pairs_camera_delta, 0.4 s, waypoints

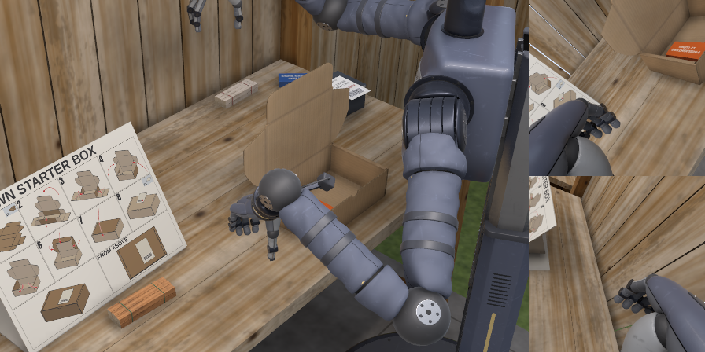R -105 -342 1862, -1 80 59, -99 7 -10, 73, tips 15 2 124, 21 91 126, 4 91 125, -12 92 121, -27 93 108. L -5 123 1585, 0 81 58, 43 53 -73, 70, tips 15 -4 124, 21 -89 126, 4 -89 125, -13 -90 121, -27 -91 109. Base. Camera 1180, 1 -82 -58

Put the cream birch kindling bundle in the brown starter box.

R: position x=+28 y=-28 z=+146 rotation rx=+2.0 ry=+13.3 rz=+8.5 thumb thumb_x=+0 thumb_y=+1 thumb_z=+0 index index_x=+0 index_y=+0 index_z=+0 middle middle_x=+0 middle_y=+0 middle_z=+0 ring ring_x=+0 ring_y=+0 ring_z=+0 little little_x=+0 little_y=+0 little_z=+0 | L: position x=+0 y=+0 z=-1 grip=+1 thumb thumb_x=+0 thumb_y=+1 thumb_z=+0 index index_x=+0 index_y=+0 index_z=+0 middle middle_x=+0 middle_y=+0 middle_z=+0 ring ring_x=+0 ring_y=+0 ring_z=+0 little little_x=-1 little_y=+0 little_z=+0 | base forward=+0 left=+0 turn_left=+0.0
